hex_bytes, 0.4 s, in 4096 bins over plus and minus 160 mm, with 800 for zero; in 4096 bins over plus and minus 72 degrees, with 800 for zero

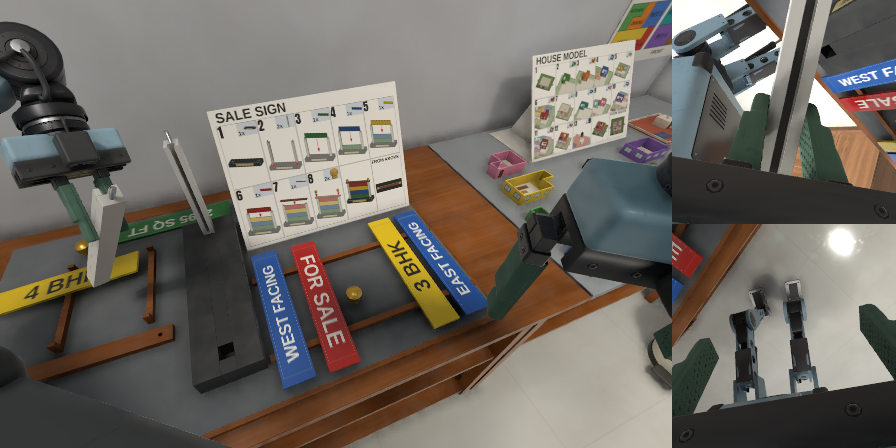R 186 216 108, -1 100 1, 97 1 -26, 110. L -301 293 276, 33 76 -56, 58 30 76, 24. Base. Head 15 46. Camera 560, 0 72 69, 100 0 0

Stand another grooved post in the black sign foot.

800800800800800800000462889A788F0653A2DFFF800800800800800
